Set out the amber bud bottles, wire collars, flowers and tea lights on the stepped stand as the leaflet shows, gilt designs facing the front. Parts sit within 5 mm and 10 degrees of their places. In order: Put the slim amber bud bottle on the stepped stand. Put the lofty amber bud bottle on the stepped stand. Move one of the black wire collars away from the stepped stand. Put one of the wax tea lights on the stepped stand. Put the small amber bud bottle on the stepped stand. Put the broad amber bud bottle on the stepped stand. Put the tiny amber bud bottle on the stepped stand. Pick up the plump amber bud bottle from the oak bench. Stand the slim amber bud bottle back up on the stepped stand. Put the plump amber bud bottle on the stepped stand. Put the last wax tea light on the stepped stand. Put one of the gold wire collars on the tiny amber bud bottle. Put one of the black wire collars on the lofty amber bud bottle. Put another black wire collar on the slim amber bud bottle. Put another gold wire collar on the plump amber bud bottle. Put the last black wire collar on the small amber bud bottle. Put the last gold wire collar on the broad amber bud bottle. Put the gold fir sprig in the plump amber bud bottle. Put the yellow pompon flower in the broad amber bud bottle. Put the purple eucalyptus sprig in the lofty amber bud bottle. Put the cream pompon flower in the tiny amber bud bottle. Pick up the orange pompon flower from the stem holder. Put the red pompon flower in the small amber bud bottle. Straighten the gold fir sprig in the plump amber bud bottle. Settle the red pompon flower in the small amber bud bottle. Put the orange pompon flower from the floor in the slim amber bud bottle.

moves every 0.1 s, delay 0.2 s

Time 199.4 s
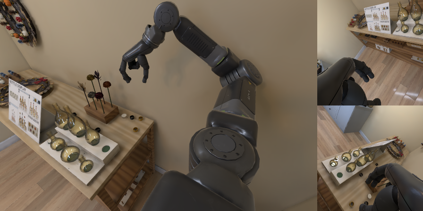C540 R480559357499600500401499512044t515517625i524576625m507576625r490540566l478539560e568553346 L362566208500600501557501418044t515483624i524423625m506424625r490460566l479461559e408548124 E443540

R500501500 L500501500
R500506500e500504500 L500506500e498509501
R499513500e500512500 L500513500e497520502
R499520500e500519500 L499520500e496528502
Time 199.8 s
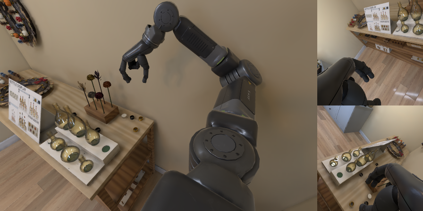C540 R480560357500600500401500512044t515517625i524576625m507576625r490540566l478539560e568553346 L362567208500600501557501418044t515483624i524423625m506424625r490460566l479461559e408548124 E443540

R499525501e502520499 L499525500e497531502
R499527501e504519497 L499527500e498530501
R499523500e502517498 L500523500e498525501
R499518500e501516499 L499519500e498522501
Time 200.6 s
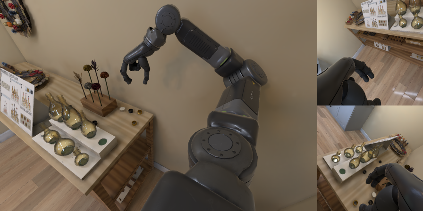C540 R482562356500600500401500512044t515517625i524576625m507576625r490540566l478539560e572551344 L363569207500600500557500418044t515483624i524423625m506424625r490460566l479461559e409553124 E443540

R499514500e500513500 L500515500e497518501
R500514500499500499500e499513499 L500514500e497517501
R500517500e500514499 L499516500e497520502
R500520501e502515498 L499520500500500499500e497524502
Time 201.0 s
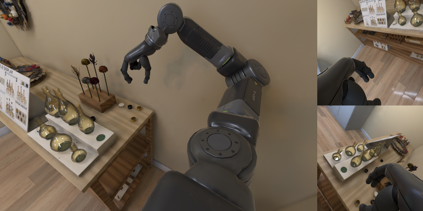C541 R483562355500600500401500512044t515517625i524576625m507576625r490540566l478539560e574550343 L365569206500600501557500418044t515483624i524423625m506424625r490460566l479461559e409554123 E443540

R499519500e502515498 L500520500e497524502
R499517500e502514497 L500518500e497522501
R500516500e502515497 L500516500e496524502
R500514500500500500500e500518499 L500514499e494527504
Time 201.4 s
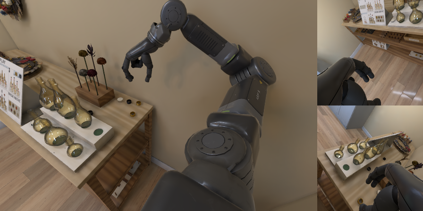C541 R486561353500600499401501512044t515517625i524576625m507576625r490540566l478539560e577548340 L368568204501600501557500418044t515483624i524423625m506424625r490460566l479461559e411555122 E443540

R500507500501500501500e501511498 L500508500500500501500e495520504
Re502502498 L500502500e497510503
hold
hold
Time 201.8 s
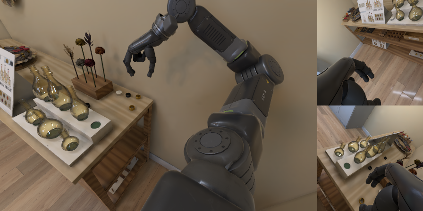C542 R490557351500600500401500512044t515517625i524576625m507576625r490540566l478539560e581545337 L371564202500600501557501418044t515483624i524423625m506424625r490460566l479461559e413556121 E443540

R500501500
hold
R499501501t500498500i500502501m500502500 L499500500
R494506507500504500500t500495500i500505501m500505500
R489513516500508500500
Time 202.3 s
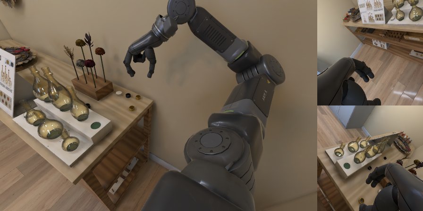C542 R490558351500600500401500512044t515517625i524576625m507576625r490540566l478539560e581545337 L371565202500600501557501418044t515483624i524423625m506424625r490460566l479461559e412557122 E443540

R482522526500513500500
R477529534500517500500
R475532537500520500500
R475532537500520500500
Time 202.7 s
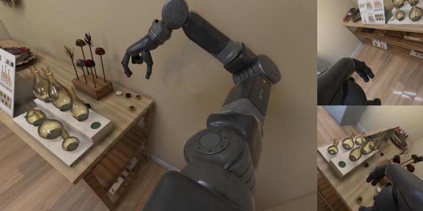C542 R486562357500600500402500522053t515513625i524580626m507581625r490540566l478539560e578546339 L371564202500600501557501418044t515483624i524423625m506424625r490460566l479461559e412557122 E443540

R474532538500520500500
R474532538501520500500
R475532537501521500500
R475532537501521500500
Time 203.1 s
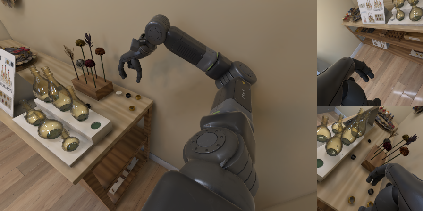C542 R476576372500600499412500548053t515512625i524581626m507581625r490540566l478539560e568556346 L371564202500600501557501418044t515483624i524423625m506424625r490460566l479461559e412557122 E443540

R475532538501520500500
R475532538501520499500
R474532538501520499500
R474531537501520500500
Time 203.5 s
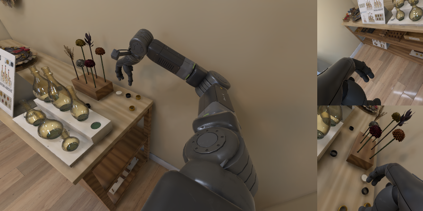C542 R466589387500600499429500570053t515512625i524581626m507581625r490540566l478539560e554568350 L371565202500600501557501418044t515483624i524423625m506424625r490460566l479461559e412557121 E443540

R475531537501520500500
R476531536501520500500
R477534534501519500500
R480536530501517500500
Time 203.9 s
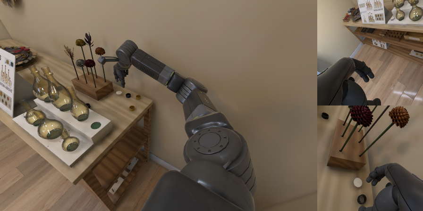C542 R456602403500600499451501587054t515512625i524581626m507581625r490540566l478539560e537576351 L371565202500600501557501418044t515483624i524423625m506424625r490460566l479461559e412557121 E443540

R487533520502511500500
R494526510502506500500
R499515503
hold
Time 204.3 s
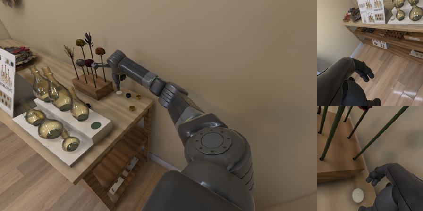C542 R448616415500600499472501596054t515512625i524581626m507581625r490540566l478539560e521581350 L371565202500600501557500418044t515483624i524423625m506424625r490460566l479461559e413557121 E443540

hold
hold
R502508500
R502516500
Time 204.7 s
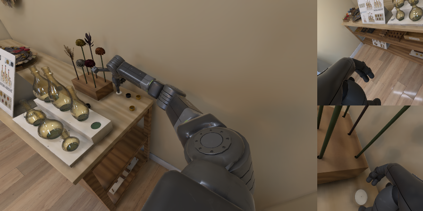C542 R447621416500600500474500596054t515512625i524581626m507581625r490540566l478539560e520582349 L371565202500600501557501418044t515483624i524423625m506424625r490460566l479461559e412557121 E443540

R502519500
R501515500
R501509499
hold
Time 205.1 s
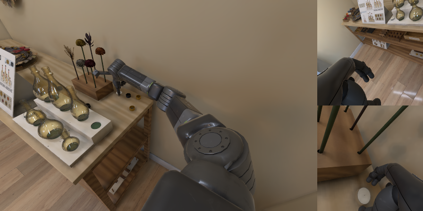C542 R448626416500600500474500596054t515512625i524581626m507581625r490540566l478539560e520584348 L371565202500600501557500418044t515483624i524423625m506424625r490460566l479461559e412557121 E443540

hold
Rt500504500i500496500m500497500
Rt500506500i500494500m500492500
Rt500506500m500489500
Rt500505500i500493500m500495500
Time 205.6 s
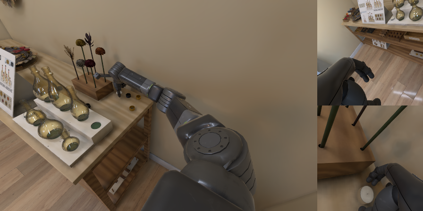C542 R448628416500600500473500596053t515513625i524580626m507581625r490540566l478539560e520585348 L371565202500600501557500418044t515483624i524423625m506424625r490460566l479461559e412557121 E443540

Rt500504500m500496500
Rt500504500
Rt500503499i499497499
Rt501512497i499493498m499494498r500500498l501500498
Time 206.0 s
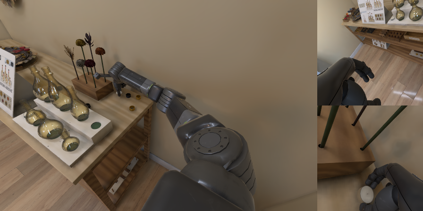C542 R448628416500600500474500596038t515519625i524572626m507572625r490540566l478539560e520585348 L371565202500600501557500418044t515483624i524423625m506424625r490460566l479461559e412557121 E443540

Rt500503500i500500499m500499500r499500500l501500500
Rt500501500i500499500r500500501
Rt500506499i500496499m500497499r499500500l500500499
Rt501512498i499493499m500494498r500500497l500500497
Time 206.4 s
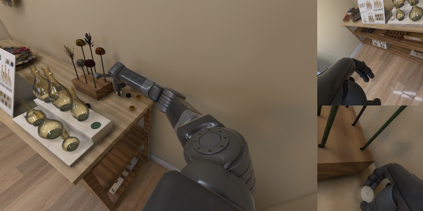C542 R448628416500600500474500596032t515522624i524570625m506570625r490540565l479539559e520585348 L371565202500600501557500418044t515483624i524423625m506424625r490460566l479461559e412557121 E443540

hold
Rt501511498r500500497l501500497
R501492499t501508498i499495499m500496499r500500497e502495503
R501480499t501505499i500497500m500497500l501501498
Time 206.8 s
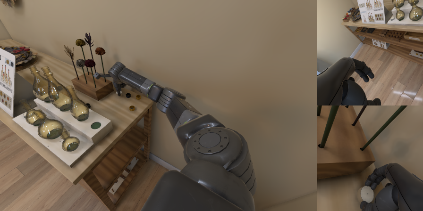C542 R448628416500600500474500596032t515523624i524569625m507570625r490540563l479540557e520585348 L371565202500600501557500418044t515483624i524423625m506424625r490460566l479461559e412557121 E443540

R500464498t500504500m500498500r500501497l500500498
R500452495500501500500t500503500i500498500l500501499
R499452482500503500500m500499499r500501500
R498463464500505500500t500503499r500500502l500500501
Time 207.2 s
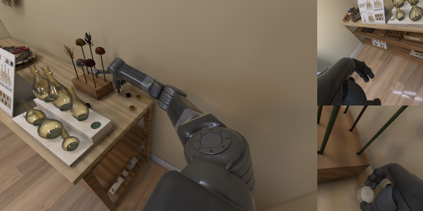C542 R448621415500600500474500596033t515522624i524570626m507570625r490540560l479540555e521582349 L371564202500600501557500418044t515483624i524423625m506424625r490460566l479461559e412557121 E443540

R496479449500505500500t500502500l500499502
R496490443500505500500i499499499r500500503l500499502e508505499
R495498440499506500500m500500501l500499502e503507498
R495501439499506500500r500500502
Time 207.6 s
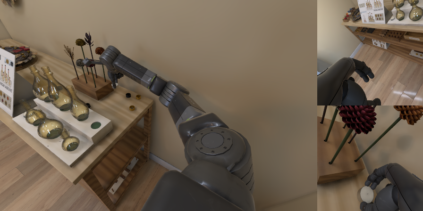C542 R446606403500600501479499598033t515521624i524569626m507570625r490541561l478540555e523580350 L371564202500600501557500418044t515483624i524423625m506424625r490460566l479461559e412557121 E443540

R494502439499506500500t500502499i500499500l501500502
R495502440499505499500m500499499r500500501
R495502442499505499500r500500501
R495501444499505500500t500503500e482502496
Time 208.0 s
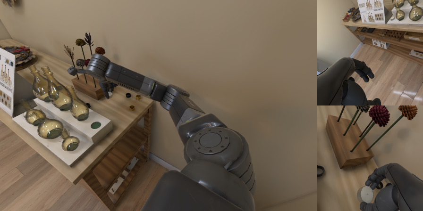C542 R444606379499600501487499599034t515521625i523570625m507571626r490541563l478539557e523583349 L371564202500600501557500418044t515483624i524423625m506424625r490460566l479461559e412557122 E443540

R494501445499505500500t501507499i500497499m500497499l500500499e485476506
R494501444499505500500t501511498i499495499m500495499r500500497l500500498e484454512
R497503449499505499500t501511498i499494499e481452510
R499508463499504499500t501509498i499495499l501500498e483471503
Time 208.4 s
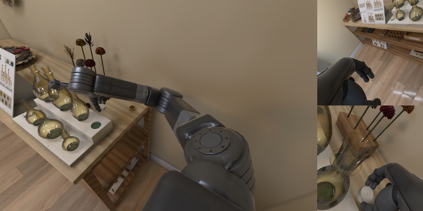C542 R442607356499600501494499600033t515522624i524570625m507570625r490541564l479539558e517583348 L371565202500600501557500418044t515483624i524423625m506424625r490460566l479461559e412557122 E443540

R500511478t500507499i500496499m500497499r500500497l501501498e489490499
R500508490499501500500t500506499l501501498e495499499
Rt500505500i500497500m500498500r500501497l500500498
Rt500504500i500498500l500501499
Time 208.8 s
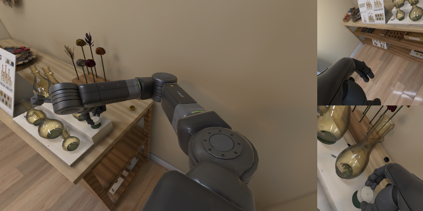C542 R441609341500600501499499600032t515522624i524569625m507570625r490541561l479540555e511570351 L371565202500600501557501418044t515483624i524423625m506424625r490460566l479461559e413557122 E443540

Rm500499500r499501500
Rt500503499r499500502l500500501
R502503501t501502499i499499499r500500503l500499502
R502507501i499499500r500499503l500499503e502498501
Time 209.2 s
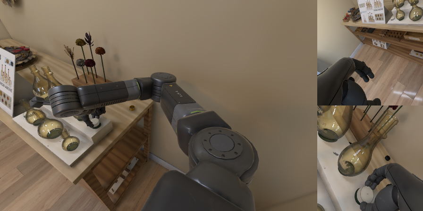C542 R441610339500600500500500600033t515522625i524569626m507570626r490542559l479541554e510570350 L371564202500600501557501418044t515483624i524423625m506424625r490460566l479461559e412557122 E443540

R502509501e502496501
R502508501t500504500r500500502e501495501
R501505500t500502500m500499500r500501500e501497501
R501502500t500499500i500500499m500501500r500500499l500500499
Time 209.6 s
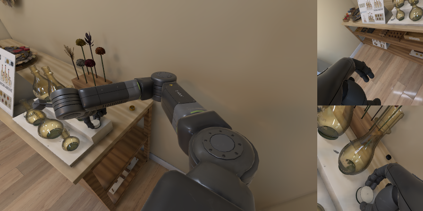C542 R441613340500600500500500600034t515521624i523570626m507570626r490541562l478540557e511570351 L371565202500600501557501418044t515483624i524423625m506424625r490460566l479461559e412557122 E443540

Ri500501500
Rt500498500i500502500m500502500r500500499
Rt500497500i500503500m500503500
Rt500496500i500504500m500504500
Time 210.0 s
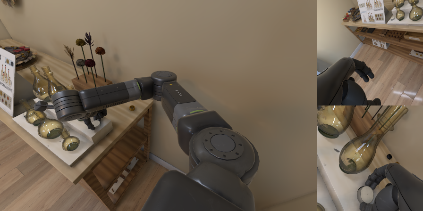C542 R441614340500600500500500600036t515520624i523571625m507571626r490541562l478540556e511569351 L371564202500600501557501418044t515483624i524423625m506424625r490460566l479461559e412557122 E443540

Rt500497500i500505500m500505500r500500502l500500501
Rt500499500r500499503l500500502
hold
Rr500500502l501500502
